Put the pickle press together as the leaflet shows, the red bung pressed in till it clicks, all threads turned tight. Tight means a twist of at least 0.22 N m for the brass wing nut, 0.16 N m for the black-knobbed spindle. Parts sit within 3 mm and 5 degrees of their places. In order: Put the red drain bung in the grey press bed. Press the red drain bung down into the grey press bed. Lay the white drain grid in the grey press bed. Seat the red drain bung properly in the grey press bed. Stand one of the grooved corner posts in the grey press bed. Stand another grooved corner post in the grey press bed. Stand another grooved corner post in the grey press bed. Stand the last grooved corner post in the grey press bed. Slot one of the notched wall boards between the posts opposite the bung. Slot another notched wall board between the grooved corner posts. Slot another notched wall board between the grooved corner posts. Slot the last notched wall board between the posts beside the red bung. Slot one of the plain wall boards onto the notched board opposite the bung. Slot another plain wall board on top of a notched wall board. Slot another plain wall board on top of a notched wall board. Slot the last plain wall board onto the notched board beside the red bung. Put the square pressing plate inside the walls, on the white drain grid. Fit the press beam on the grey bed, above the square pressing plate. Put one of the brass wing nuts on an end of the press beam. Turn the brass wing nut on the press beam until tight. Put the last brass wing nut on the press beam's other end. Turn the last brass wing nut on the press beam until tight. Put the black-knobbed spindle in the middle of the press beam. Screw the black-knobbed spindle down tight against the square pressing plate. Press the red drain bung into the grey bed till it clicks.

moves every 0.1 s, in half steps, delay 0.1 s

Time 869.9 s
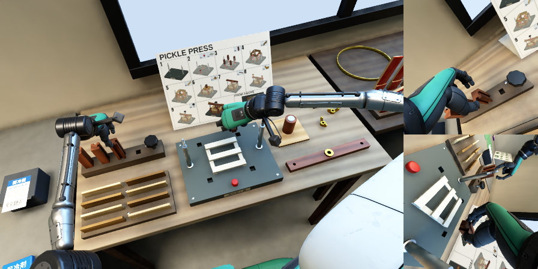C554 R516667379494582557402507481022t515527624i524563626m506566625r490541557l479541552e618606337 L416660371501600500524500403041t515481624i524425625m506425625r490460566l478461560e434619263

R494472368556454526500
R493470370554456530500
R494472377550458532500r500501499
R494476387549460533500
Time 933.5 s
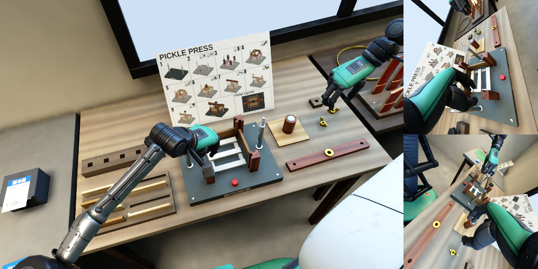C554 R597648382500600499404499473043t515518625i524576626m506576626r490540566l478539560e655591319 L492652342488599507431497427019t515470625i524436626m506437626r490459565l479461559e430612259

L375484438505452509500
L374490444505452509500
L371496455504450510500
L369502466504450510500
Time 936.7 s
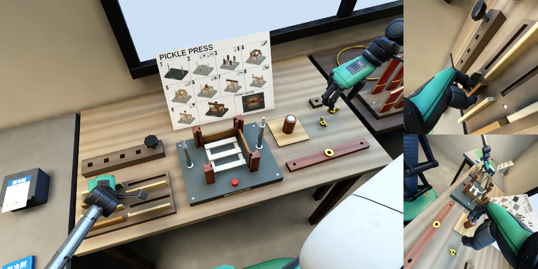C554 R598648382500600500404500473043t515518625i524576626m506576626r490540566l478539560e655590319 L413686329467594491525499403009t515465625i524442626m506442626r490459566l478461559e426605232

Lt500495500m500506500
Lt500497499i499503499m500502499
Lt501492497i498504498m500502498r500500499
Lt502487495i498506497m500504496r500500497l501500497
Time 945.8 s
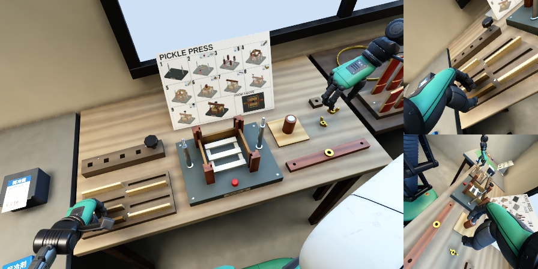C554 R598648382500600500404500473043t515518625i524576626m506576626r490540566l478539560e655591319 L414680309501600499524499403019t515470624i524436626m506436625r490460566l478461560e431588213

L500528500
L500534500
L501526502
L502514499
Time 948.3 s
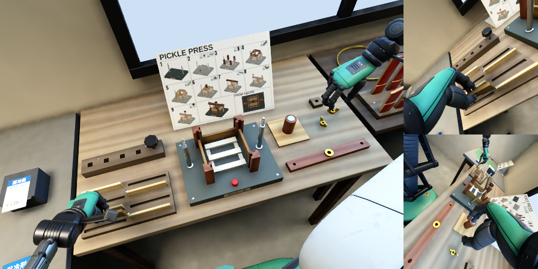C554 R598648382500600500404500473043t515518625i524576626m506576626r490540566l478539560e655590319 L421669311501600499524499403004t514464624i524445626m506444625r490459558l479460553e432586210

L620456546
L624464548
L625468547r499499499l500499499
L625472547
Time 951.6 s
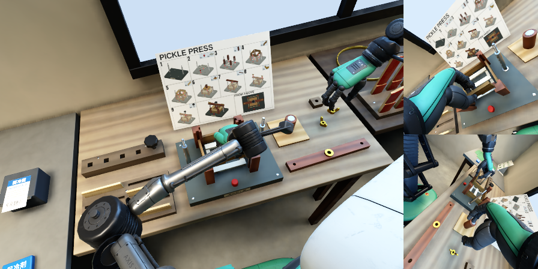C554 R598648382500600500404500473043t515518625i524576626m506576626r490540566l478539560e655590319 L516657348499600494530495405003t516464624i524446626m506445625r490457556l478458551e449621286

hold
hold
L499498498
L502488499
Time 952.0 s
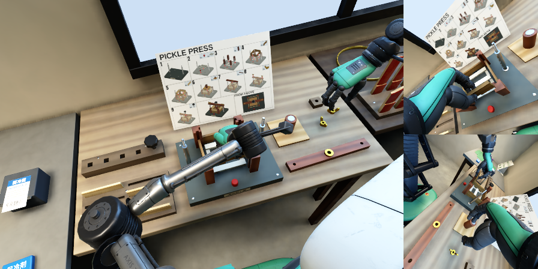C554 R598648382500600500404500473043t515518625i524576626m506576626r490540566l478539560e655591319 L516657348499600494530495405004t516464624i524446626m506445625r490457556l478458551e449621286

L500480500
L500478500
L500488500t500489497
L500500500
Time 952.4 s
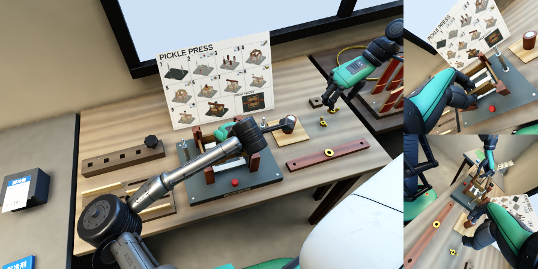C554 R598648382500600499404500473043t515518625i524576626m506576626r490540566l478539560e655591319 L516654348499600494530494405004t516464624i524446626m506445626r490457556l478458551e449620287

L500504500
hold
hold
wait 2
L502502499504502502500
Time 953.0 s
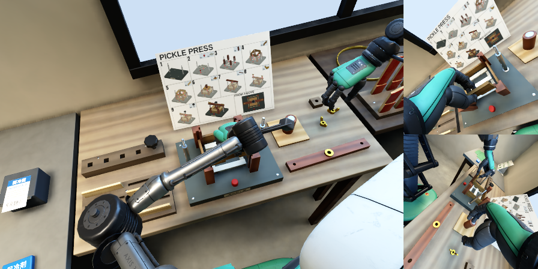C554 R598648382500600500404500473043t515518625i524576626m506576626r490540566l478539560e655590319 L516655348499600494530494405004t516464625i524446626m506445626r490457556l478458551e449620287

L501504497506504506500
L501512497506504506500
L499516498
L500522500
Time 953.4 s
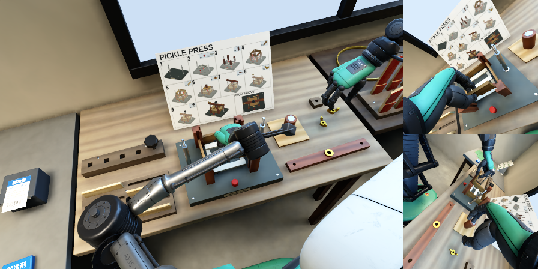C554 R598648382500600500404500473043t515518625i524576626m506576626r490540566l478539560e655590319 L516656348495600497528498404004t516464625i524446626m506445626r490457556l478458551e449620287

L500520500
hold
hold
L500500500
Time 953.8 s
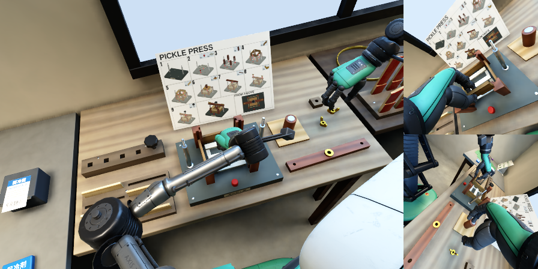C554 R598648382500600500404500473043t515518625i524576626m506576626r490540566l478539560e655591319 L516660348495600497528499404004t516464625i524446626m506445626r490457556l478458551e449622286

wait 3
L500516500e498500497
L500534500e499506494
L499548498e499514491
L501554497e501520490
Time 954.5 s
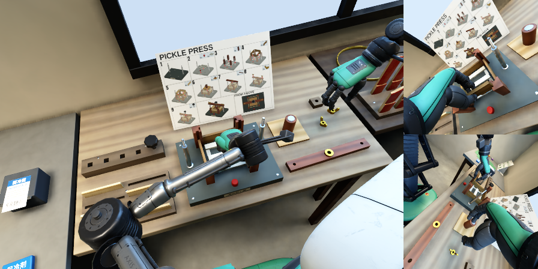C554 R598648382500600500404500473043t515518625i524576626m506576626r490540566l478539560e655590319 L516663348495600497528499404004t516464625i524446626m506445626r490457556l478458551e449622285

L500554500e501520490
L500554500e502518492
L499548498
L499540498t499489496i498505498
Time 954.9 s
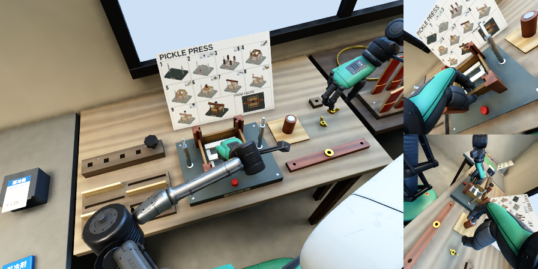C554 R598648382500600499404500473043t515518625i524576626m506576626r490540566l478539560e655590319 L516674348495600497528498404004t516464625i524446626m506445626r490457556l478458551e449626284

L500528500
L502520499
hold
L500502500
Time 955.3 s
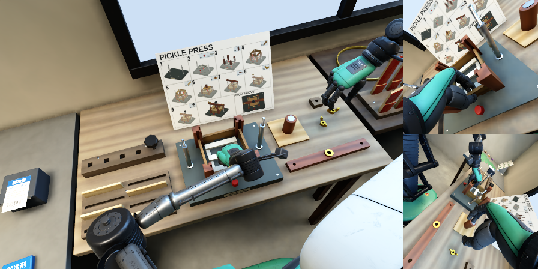C554 R598648382500600500404500473043t515518625i524576626m506576626r490540566l478539560e655590319 L516681348496600497528498404004t515464624i523445626m506445626r490457556l478458551e450629282

hold
hold
L499500498t500495498i500503499m500502498
Lt501500500i500499500m500501500
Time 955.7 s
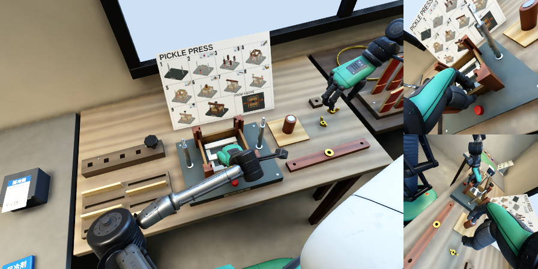C554 R598648382500600500404500473043t515518625i524576626m506576626r490540566l478539560e655590319 L516681348496600497528499404004t515464624i523445626m506445626r490457556l478458551e450629282

L500498500t500501500m500499500
L500494500t500501500i500498500m500498500
L500478500t500502500i500498500m500497500
L499458498t500502500i500497500m500497500
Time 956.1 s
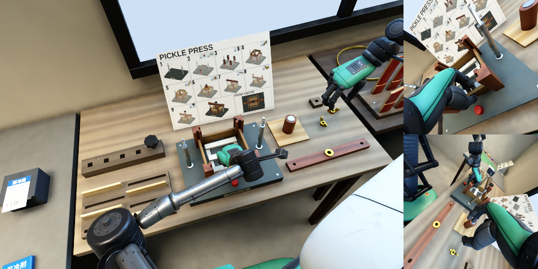C554 R598648382500600499404500473043t515518625i524576626m506576626r490540566l478539560e655590319 L516681348496600497528498404007t515466624i524444626m506443626r490457556l478458551e450629282

L490432492t500505500i500493500m500493500r500500503l500501503
L477414479t500503500m500495500r500501504e470462490
L452410452499500498500t500502500r500504505l501502506e446454463
L426420430501502497500r500502505l500501503e429452426
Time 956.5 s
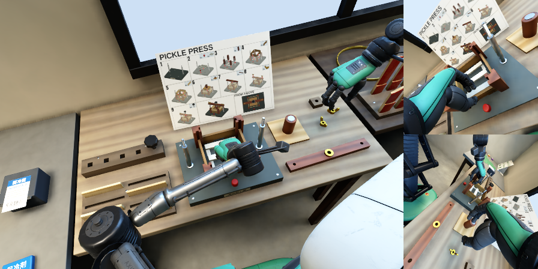C554 R598648382500600499404500473043t515518625i524576626m506576626r490540566l478539560e655590319 L514668346496600498528499404017t515470624i524438626m506437626r490458559l478459553e447624282

L398442426501502497500r500500504l500500502e417450389
L380464438r500499503l500500502e423444364
L366490462499502498500r500500502e441442355
L361508487501502497500r500500502e462444362
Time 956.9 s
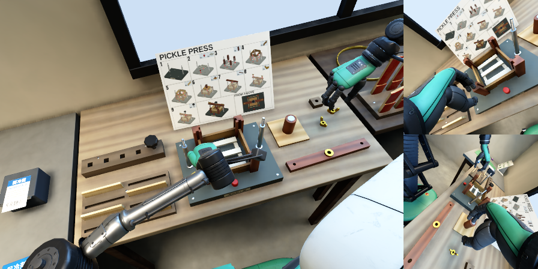C554 R597648382500600499404500473043t515518625i524576626m506576626r490540566l478539560e655591319 L495656333497600498527499404019t515470624i524436626m506436626r490459564l478460557e431614261

L360522509501502497500l501500501e478450389
L360530521501502497500r500500501l501500501
L365538525
L376548524502502499500l500500501
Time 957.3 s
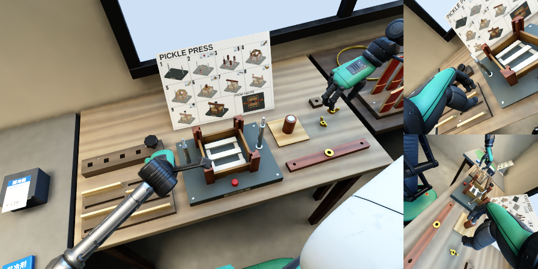C554 R598649382500600499404500473043t515518625i524576626m506576626r490540566l478539560e655591319 L467660333499600499525499403019t515470624i524436626m506436626r490460566l479461559e426604238

L407568517
L438582510502500499500
L473574505
L491552501
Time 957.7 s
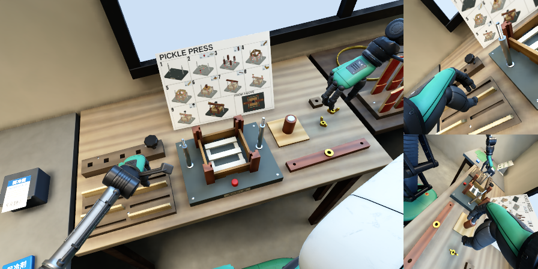C554 R597648382500600500404500473043t515518625i524576626m506576626r490540566l478539560e655591319 L447673337501600499524499403019t515470624i524436626m506436626r490460566l479461559e426604234

L502526499
hold
hold
hold
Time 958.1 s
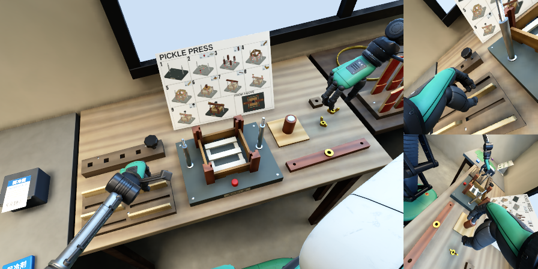C554 R598648382500600500404500473043t515518625i524576626m506576626r490540566l478539560e655591319 L445680337501600500525499403019t515470624i524436626m506436626r490460566l479461559e426605235

hold
L501516502
L503530501498500501500
L502534499
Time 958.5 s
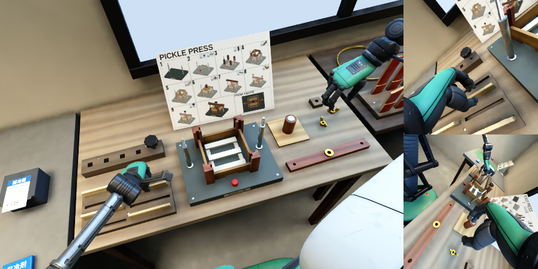C554 R598648382500600500404500473043t515518625i524576626m506576626r490540566l478539560e655591319 L446682337501600499525499403019t515470624i524436626m506436626r490460566l479461559e426606236

L500526500
L500514500
L500504500
hold
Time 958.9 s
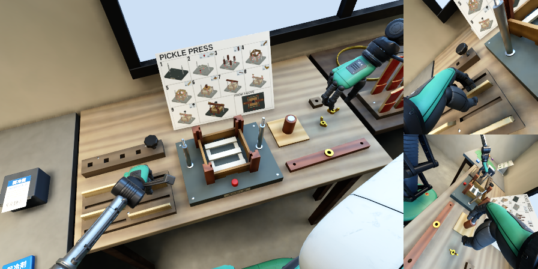C554 R598648382500600500404500473043t515518625i524576626m506576626r490540566l478539560e655591319 L446686337500600499525499403019t515470624i524436626m506436626r490460566l479461559e427608237

hold
Lt500495500i500506500m500506500
hold
Lt500495500i500507500m500506500
Lt500495500i500507500m500506500
Lt500495500i500507500m500506500
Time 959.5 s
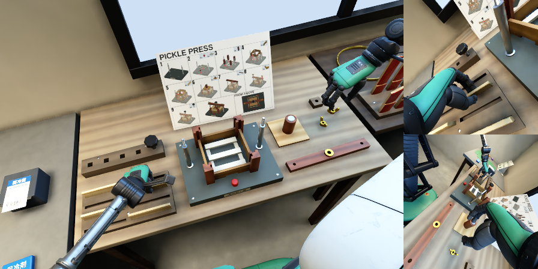C554 R598648382500600500404500473043t515518625i524576626m506576626r490540566l478539560e655591319 L446686337500600499525499403008t515465624i524442626m506442626r490460566l479461559e427608237

Lt500498499i500503499m500502499
Lt501493498i499504498m500502498r500500499l500500499
Lt501488496i498505497m499504497r500500497l500500497
L500488500l501500497
